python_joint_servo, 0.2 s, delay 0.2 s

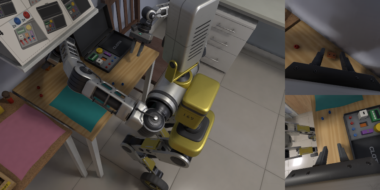R joints 122 72 -114 129 -59 63 -39, 330 -167 81, 1 53 -85, 100 -1 0, 32. L joints 105 5 -125 55 -99 62 81, 686 125 45, 58 27 -77, 42 -91 0, 49. Torso joints 234. Base. Camera -42 586 939, 20 -52 -83, -87 -48 9
right.servo_j([2.128, 1.264, -1.992, 2.256, -1.037, 1.106, -0.686])
right.gripper.move(0.032)
left.servo_j([1.838, 0.094, -2.177, 0.958, -1.724, 1.075, 1.418])
left.gripper.move(0.049)
torso.move(0.234)
base.move(0.000, 0.000, 0.000)

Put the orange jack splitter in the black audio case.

right.servo_j([2.127, 1.264, -1.992, 2.255, -1.036, 1.105, -0.687])
left.servo_j([1.821, 0.096, -2.189, 0.971, -1.743, 1.053, 1.445])
